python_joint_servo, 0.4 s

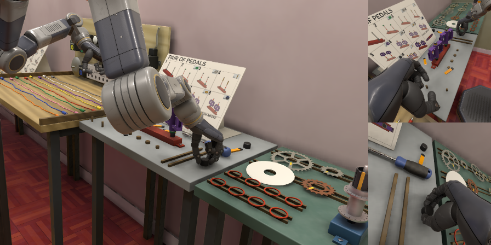R joints 95 33 -126 98 -8 -61 68, 412 -259 19, 0 0 -100, 90 -43 0, 18, tips 16 31 124, 23 63 125, 6 65 125, -10 40 62, -21 40 55. L joints 78 29 -56 93 72 -105 -37, 369 264 180, -33 -34 -88, -72 69 0, 14, tips 18 -27 106, 17 -67 108, 6 -44 74, -10 -40 66, -21 -39 60. Torso joints 693. Base. Camera -260 -757 390, 72 63 -30, 68 -73 9
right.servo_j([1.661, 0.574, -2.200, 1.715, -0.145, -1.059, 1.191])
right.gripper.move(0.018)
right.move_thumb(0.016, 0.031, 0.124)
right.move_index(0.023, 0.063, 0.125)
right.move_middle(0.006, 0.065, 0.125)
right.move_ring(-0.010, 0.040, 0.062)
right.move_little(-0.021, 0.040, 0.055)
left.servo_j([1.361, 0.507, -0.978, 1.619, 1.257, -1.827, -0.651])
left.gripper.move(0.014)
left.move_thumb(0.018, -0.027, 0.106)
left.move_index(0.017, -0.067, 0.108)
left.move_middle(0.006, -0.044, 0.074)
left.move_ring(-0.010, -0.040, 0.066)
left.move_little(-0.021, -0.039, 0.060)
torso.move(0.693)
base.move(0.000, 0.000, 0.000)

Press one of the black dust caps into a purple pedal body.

right.servo_j([1.583, 0.620, -2.141, 1.825, -0.076, -1.159, 1.158])
right.gripper.move(0.003)
right.move_thumb(0.016, 0.047, 0.119)
right.move_index(0.022, 0.056, 0.123)
right.move_middle(0.005, 0.056, 0.123)
right.move_ring(-0.010, 0.041, 0.058)
right.move_little(-0.021, 0.040, 0.052)
left.servo_j([1.362, 0.506, -0.979, 1.617, 1.256, -1.826, -0.653])
left.move_index(0.018, -0.067, 0.108)
torso.move(0.694)
